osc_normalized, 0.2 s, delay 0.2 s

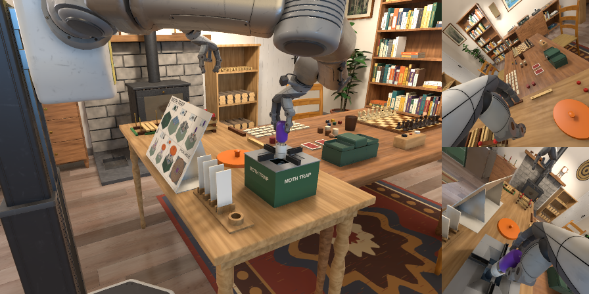R 610 -140 230, 0 -1 -100, 8 100 -1, 31, tips 14 25 134, 26 72 135, 7 72 135, -11 46 60. L 554 297 383, 1 0 -100, -97 -26 0, 47, tips 13 -19 134, 25 -82 135, 6 -82 135, -11 -44 71. Base. Camera 53 -857 487, 40 85 -34, 90 -43 -2

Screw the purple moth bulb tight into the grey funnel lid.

[-0.004, -0.002, -0.001, 0.001, -0.001, -0.035, 0.68, 0.000, 0.000, 0.000, 0.000, 0.000, 0.000, 0.000, 0.000, 0.000, 0.000, 0.000, 0.000, 0.000, 0.000, 0.000, 0.000, 0.000, 0.000, 0.09, 0.000, 0.000, 0.000, 0.000, 0.000, 0.000, 0.000, 0.000, 0.000, 0.000, 0.000, 0.000, 0.000, 0.000, 0.000]
